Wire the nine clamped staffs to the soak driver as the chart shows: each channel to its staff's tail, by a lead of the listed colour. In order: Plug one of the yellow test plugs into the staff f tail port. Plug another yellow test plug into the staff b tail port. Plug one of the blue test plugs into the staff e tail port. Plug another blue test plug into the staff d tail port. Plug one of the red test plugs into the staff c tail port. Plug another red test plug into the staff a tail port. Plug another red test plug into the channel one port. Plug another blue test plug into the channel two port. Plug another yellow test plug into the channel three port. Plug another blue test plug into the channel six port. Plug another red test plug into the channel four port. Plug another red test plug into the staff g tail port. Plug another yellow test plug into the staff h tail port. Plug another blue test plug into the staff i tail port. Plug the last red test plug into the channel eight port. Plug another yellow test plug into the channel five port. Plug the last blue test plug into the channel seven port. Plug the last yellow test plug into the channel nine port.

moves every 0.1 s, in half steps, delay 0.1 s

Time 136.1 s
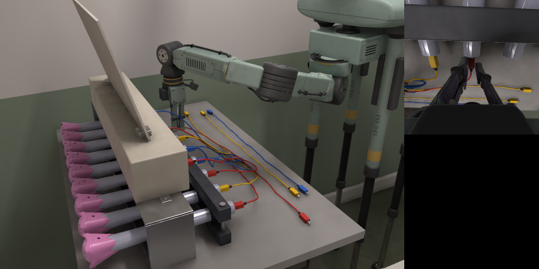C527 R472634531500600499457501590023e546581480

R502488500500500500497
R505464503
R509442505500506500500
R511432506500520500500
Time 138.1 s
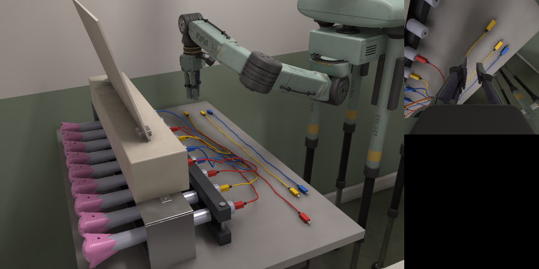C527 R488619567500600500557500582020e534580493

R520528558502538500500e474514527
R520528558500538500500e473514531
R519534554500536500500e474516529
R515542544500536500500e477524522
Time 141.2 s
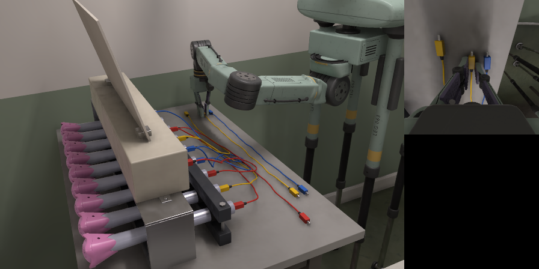C527 R494645584500600499591500542012e525594500

R503456493500496500500e510470496
R503448491500484500500
R502458489500470500500
R498464486500464500500
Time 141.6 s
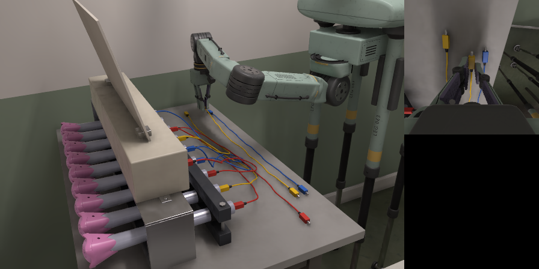C527 R494635582500600500585500552012e527588499

R493466483500462500500
R488468478500462500500
R484474474500462500500e516474489
R481478471500462498500
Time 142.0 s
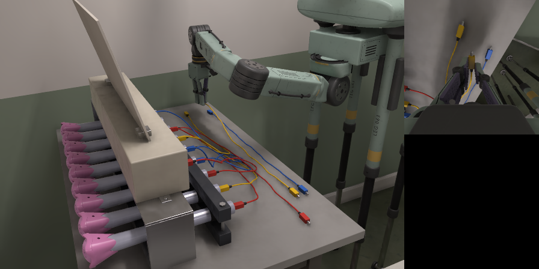C527 R492629578500600500568500573012e530583497

R479482469500462500500
R476488467500462500500
R474490468500462500500
R474492468498464500500
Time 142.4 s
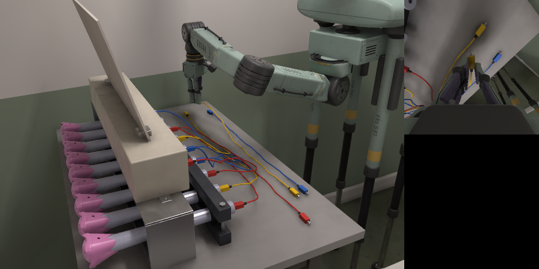C527 R487626571501600500545500589012e533581495

R474494468498462500500
R475496470500462500500e513488492
R474496468500462500500
R474498468500464502500
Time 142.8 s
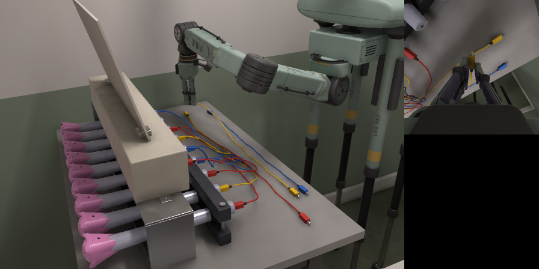C527 R482625564501600500519500598012e535579493

R474502468500464502500
R472506468500462500500
R473510470500462500500
R473514474500464500500e504496497
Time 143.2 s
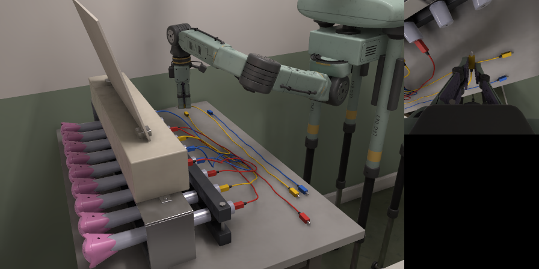C527 R476626558501600500492500600012e536579492

R473520474500462500500
R476522478500462500500
R479526481500466502500
R479526481498476502500
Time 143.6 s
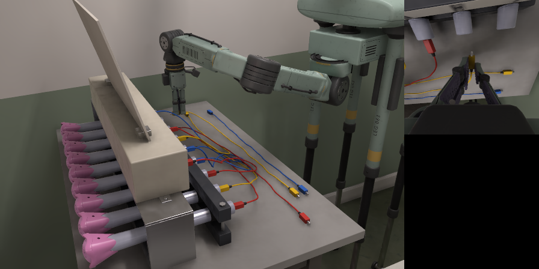C527 R471631553501600501465500594012e536580491

R481524483498486500500
R486514490
hold
hold
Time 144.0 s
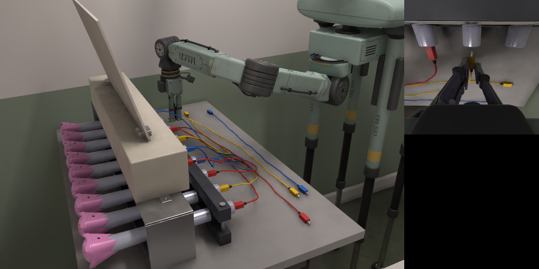C527 R468634551501600500460500591012e535581491

hold
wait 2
R495500497502498500500
R491502495502494502500
R489502496
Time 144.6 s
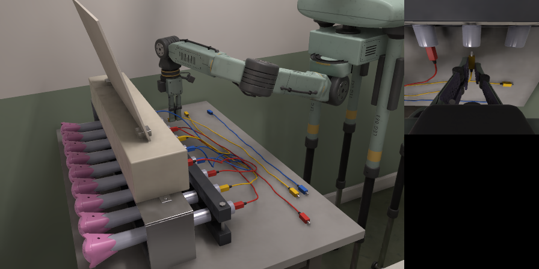C527 R468634550501600500459500591012e535582491

R489502496
R489500496e497494507
R489500496
R489500494
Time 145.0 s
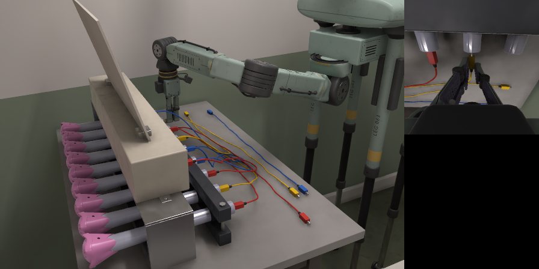C527 R466634549500600501458499591012e535581492

R487500494
R485500492
R482500491
R478500489
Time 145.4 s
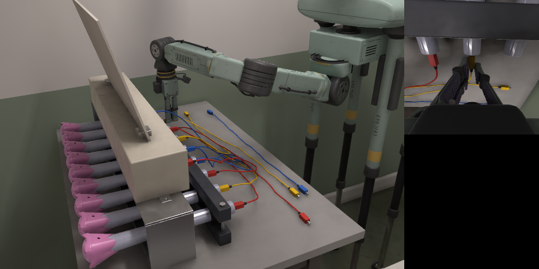C527 R464634549501600501458500591012e534582493

R480500491
R498502500500500500500
R500502500498498502500
hold
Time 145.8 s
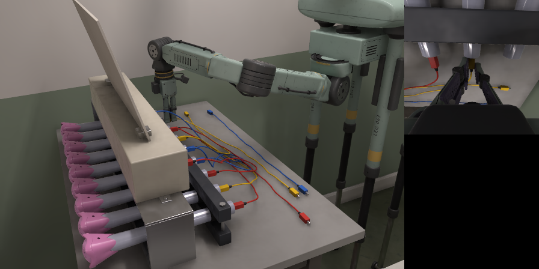C527 R464634549502600501458500591012e534582493

R498500498500500502500
hold
hold
hold
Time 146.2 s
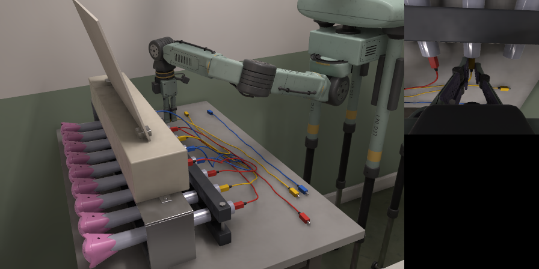C527 R464634549501600501458499591012e534582492

R500500500498500502500
R502500500
hold
R502500500500498500500
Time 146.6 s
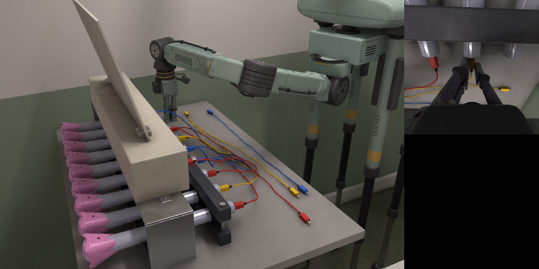C527 R464634549500600501457499590012e534582492

hold
hold
R502500500500500500511
hold
hold
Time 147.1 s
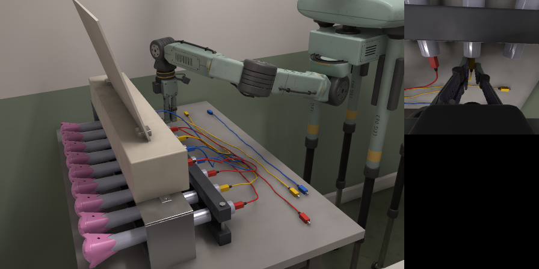C527 R464634549500600501457499590017e534582492

hold
R502496502
R509476505
R515454508500502500500
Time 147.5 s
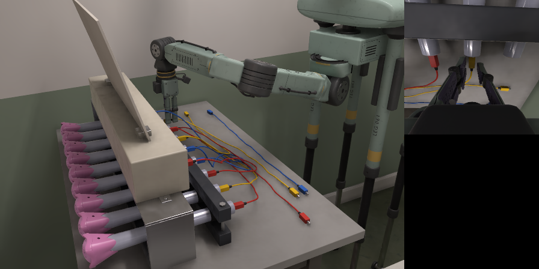C527 R465632549500600501457499590023e535581492

R525450514500514500500
R530456521500528498500e509476505
R533472529500536498500
R534484535500538500500
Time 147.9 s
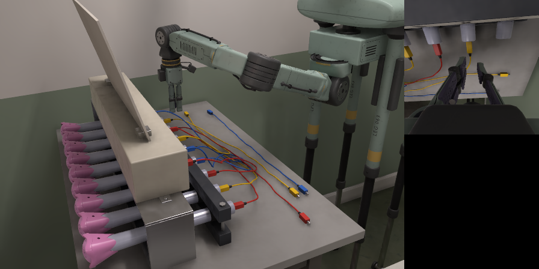C527 R471623553500600501473500596023e536577493

R537496538500538500500
R537502538500538500500
R535504541500538500500
R535504541500538498500e493502507
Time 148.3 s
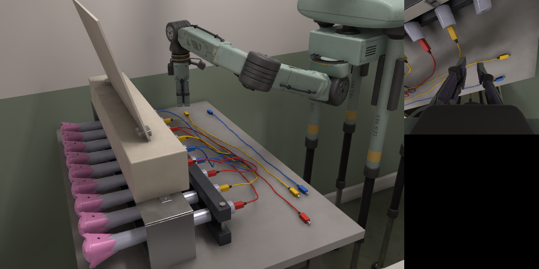C527 R478623561500600500501500600023e536578493

R537506540500540498500e491500510
R535508539500538500500
R535508539500538500500
R535508541500538500500
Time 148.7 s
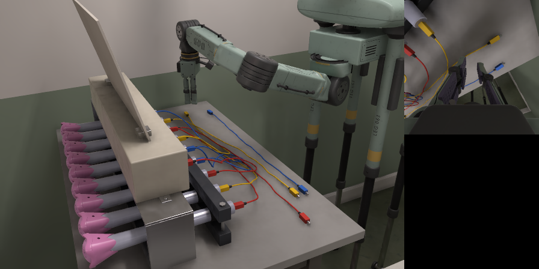C527 R486624570500600500529500596023e534579495

R535506541500538498500
R535506539500538498500e488504514
R537508538500538500500
R535510539502538500500
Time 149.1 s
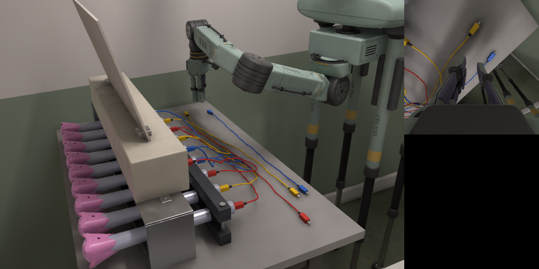C527 R494626578500600499555501584023e531580498

R535510541502538500500
R533514537500538500500
R528524532500538500500
R520534521500536498500e487520508
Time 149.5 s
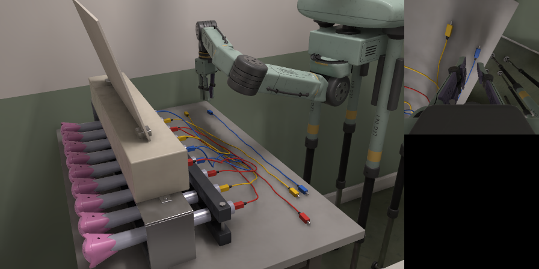C527 R500629586499600500576501565023e527584501

R510534511500530498500e492516503
R505526503500522500500
R500514500
hold
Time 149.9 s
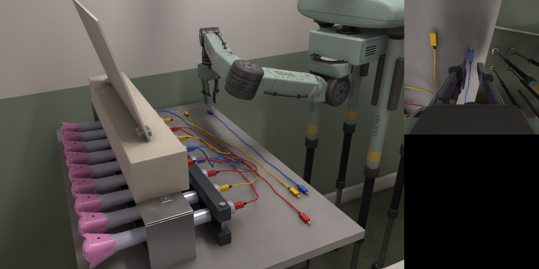C527 R502635587500600500585500552023e526587501

R500500500
R500500500500500500500
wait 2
R500512498500502500500
R500526498
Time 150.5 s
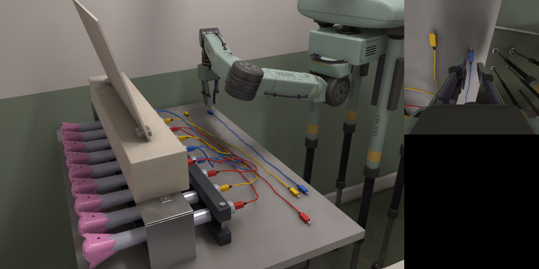C527 R502635587500600500585500552023e526587501

R498536498500504500500
R500538498502504500500
R500534500
R500524500
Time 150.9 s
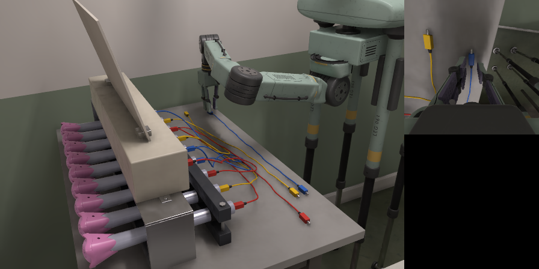C527 R502643587500600500587500550023e525592500

R500512500
R500504500
hold
R500500500500500500477
hold
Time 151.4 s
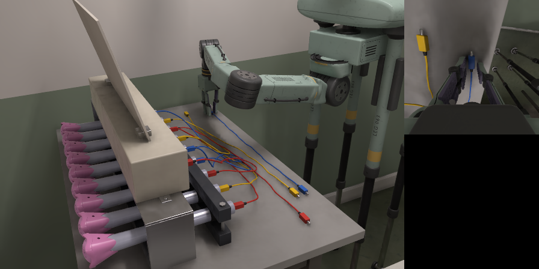C527 R501645587500600500587500550023e525593500

hold
hold
hold
hold
